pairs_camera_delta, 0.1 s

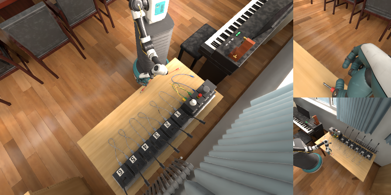R -46 -109 1221, -21 73 65, -91 -38 14, 13, tips 17 27 106, 18 67 108, 6 43 75, -10 41 66, -22 39 60. Base. Camera 1199, 0 -35 -94

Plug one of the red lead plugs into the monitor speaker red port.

position x=+5 y=-1 z=+6 rotation rx=+0.7 ry=+0.9 rz=+1.3 grip=-1 thumb thumb_x=+0 thumb_y=+0 thumb_z=+0 index index_x=+0 index_y=+0 index_z=+0 middle middle_x=+0 middle_y=+0 middle_z=+0 ring ring_x=+0 ring_y=+0 ring_z=+0 little little_x=+0 little_y=+0 little_z=+0 | base forward=+0 left=+0 turn_left=+0.0
